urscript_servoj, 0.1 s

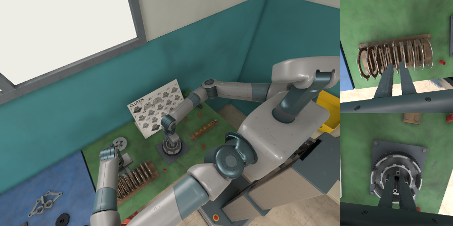R joints 70 -16 -96 82 71 -87 10, 427 247 83, 0 0 -100, -100 1 0, 12. L joints 112 95 -123 116 -97 80 22, 392 575 170, 1 0 -100, -1 -100 0, 16. Torso joints 817. Base. Camera -1 473 1065, 53 -30 -80, -57 -82 -8
servoj([1.2283, -0.2731, -1.6812, 1.4352, 1.2440, -1.5116, 0.1743]) # right
rq_move(231) # right
servoj([1.9467, 1.6536, -2.1501, 2.0292, -1.6962, 1.3949, 0.3862]) # left
rq_move(223) # left
set_torso([0.817])
set_base([0.000, 0.000, 0.0000])

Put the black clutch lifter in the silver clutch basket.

servoj([1.2488, -0.2715, -1.6612, 1.4541, 1.2611, -1.5321, 0.1834]) # right
rq_move(213) # right
